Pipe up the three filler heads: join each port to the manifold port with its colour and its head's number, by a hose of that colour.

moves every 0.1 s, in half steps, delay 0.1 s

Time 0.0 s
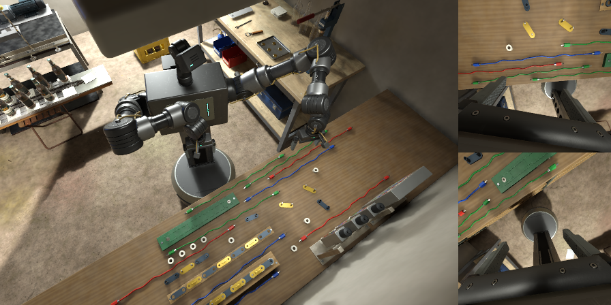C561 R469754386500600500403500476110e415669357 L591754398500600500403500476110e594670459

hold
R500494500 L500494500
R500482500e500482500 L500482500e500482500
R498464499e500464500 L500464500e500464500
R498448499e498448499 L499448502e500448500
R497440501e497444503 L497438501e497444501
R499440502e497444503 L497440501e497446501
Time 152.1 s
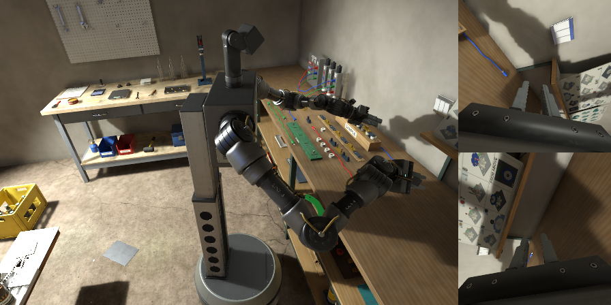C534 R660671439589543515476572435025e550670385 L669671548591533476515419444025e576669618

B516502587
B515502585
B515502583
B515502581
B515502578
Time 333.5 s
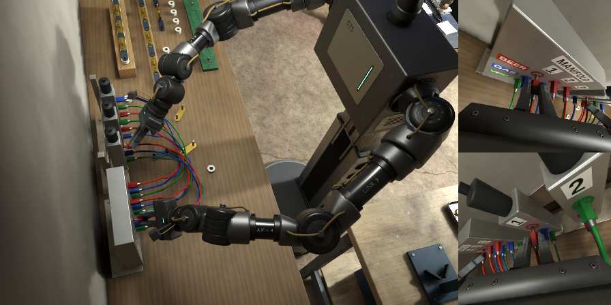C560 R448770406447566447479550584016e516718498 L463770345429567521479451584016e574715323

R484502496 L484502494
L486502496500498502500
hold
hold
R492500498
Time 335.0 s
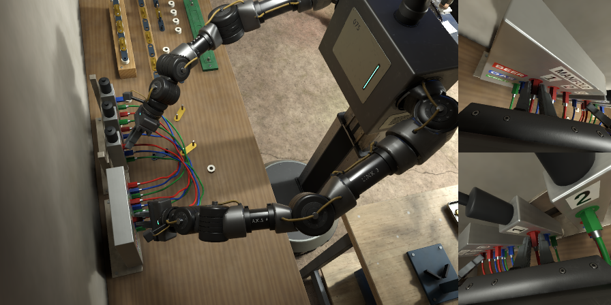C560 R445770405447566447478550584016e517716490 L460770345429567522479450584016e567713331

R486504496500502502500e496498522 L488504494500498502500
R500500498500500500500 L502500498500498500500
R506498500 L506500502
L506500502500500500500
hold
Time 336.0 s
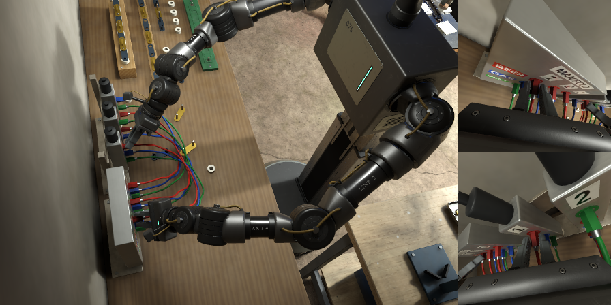C560 R445770405447566447478550584025e516716496 L460770345429567521479450584025e572715325

R502498504 L504496500
R516488514 L520486498e520494474
R533472529 L542470493
R545446545500504502500 L564446487500496502500
R547430557498508504500 L576430485500490504500
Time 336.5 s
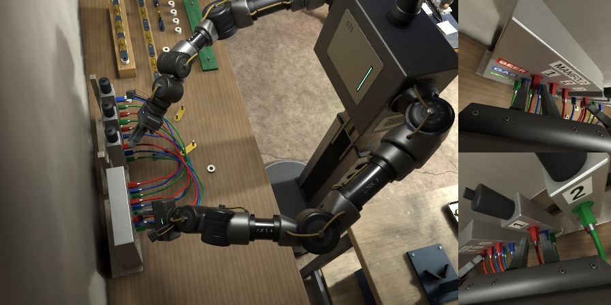C560 R448767407447566447478550584025e516716500 L464768344428567521479450584025e576714321

R539426567494516508500e502494586 L580424489500480510500
R529434579492524512500e508498588 L576434499500470514500
R518454596490528512500e516506594 L564452509500464516500
R510470614490530512500e526510602 L552468515500464516500
R502484626490528512500e534510609 L542484517500466516500
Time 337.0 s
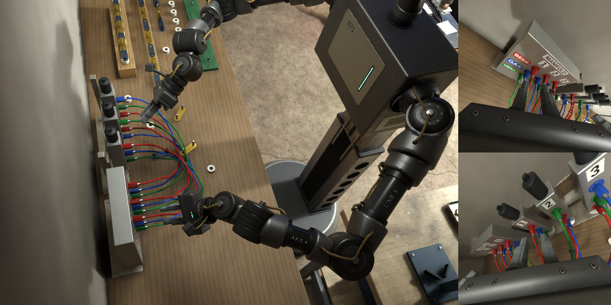C560 R457752423436560453486552584025e517716520 L481753342421561508469448580025e592716307

R502490624492524512500e538506605 L534490515500468516500
R502496602494520510500e534504585 L526496514500474512500
R501498574496514506500 L520496508500482508500
R499498538498508504500
R498500514 L504500500
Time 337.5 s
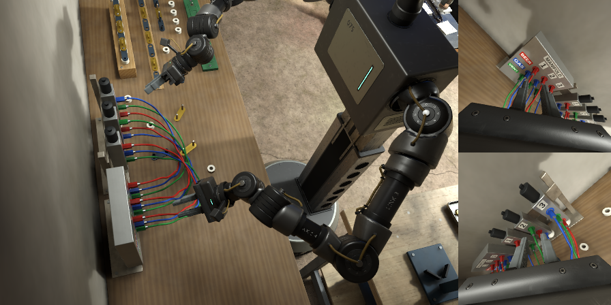C560 R458750449423551462497556583025e524717542 L489750346415552489457444571025e598722307

L500502500500500502500
hold
L500500500
hold
hold
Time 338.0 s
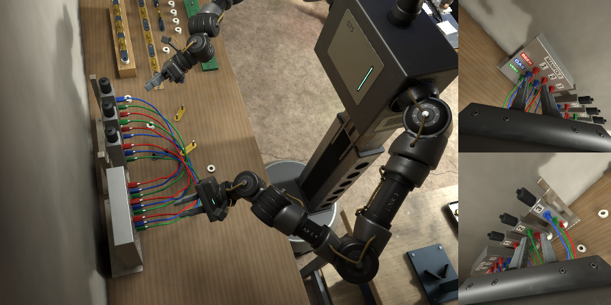C560 R458750451422551463498556583025e525718543 L490750346415551488457444570025e598723307

R500500500
hold
hold
hold
hold
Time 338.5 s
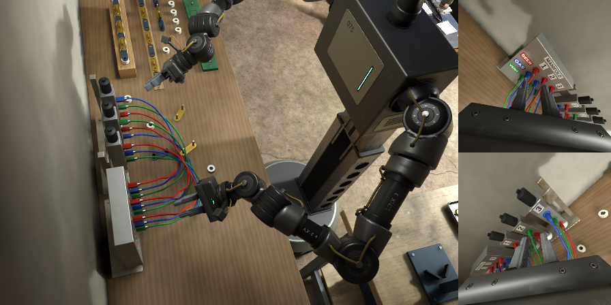C560 R458750451422551463498556583025e525717543 L490750346415551488457444570025e598723307

hold
hold
hold
hold
hold
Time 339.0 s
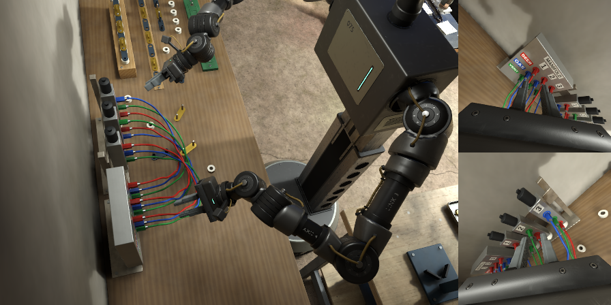C560 R458750451422551463498556583025e525718543 L490750346415551488457444570025e598723307

done
